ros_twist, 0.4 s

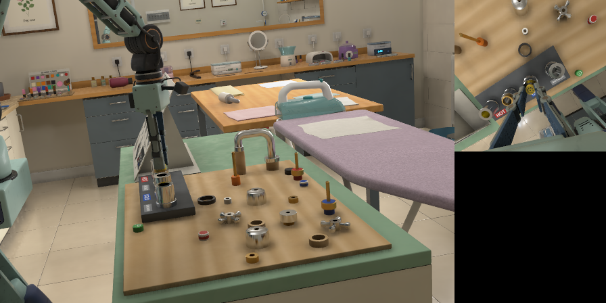R 412 97 121, 0 0 -100, -31 -95 0, 22. Base. Camera 365 -1171 436, 16 96 -24, 98 -19 -10

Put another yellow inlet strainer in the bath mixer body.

twist: {linear: {x: -0.005, y: -0.004, z: -0.038}, angular: {x: 0.00, y: 0.00, z: 0.00}}
gripper: {position: 0.014}
cmd_vel: {linear: {x: 0.000, y: 0.000}, angular: {z: 0.000}}
